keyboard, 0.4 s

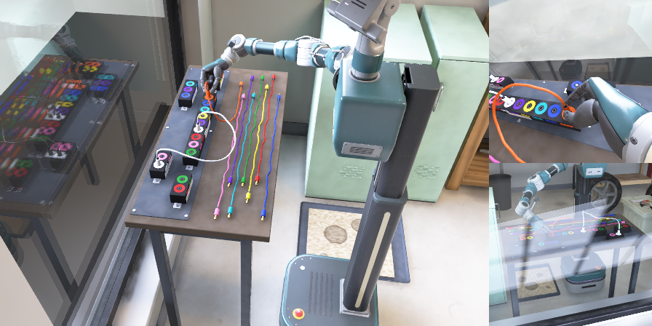R -140 1047 1535, -11 68 -72, -99 2 17, 3, tips 14 34 124, 19 60 126, 7 45 62, -10 43 56, -22 42 51. Base. Camera 1120, 0 69 73, 100 0 0

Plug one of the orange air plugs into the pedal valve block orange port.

> d1 r15 s2 i13 l1 z6 thumb 0 -6 0 index 1 4 -1 middle 0 0 1 B 0 0 0.1
